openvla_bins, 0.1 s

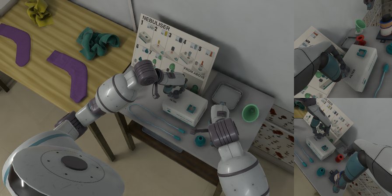R 276 113 1300, 9 47 88, 22 -87 44, 119, tips 21 -14 152, 30 130 154, 6 130 155. L 135 -27 1506, 12 46 88, -92 38 -8, 11, tips 24 -37 152, 24 -81 154, 9 -56 78. Base. Camera 2220, -9 -47 -88

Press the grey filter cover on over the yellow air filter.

128 128 128 128 128 128 255 128 128 128 128 128 128 128 128 128 128 130 130 128 128 128 0 128 128 128 128 128 128 128 128 128 128 128 128
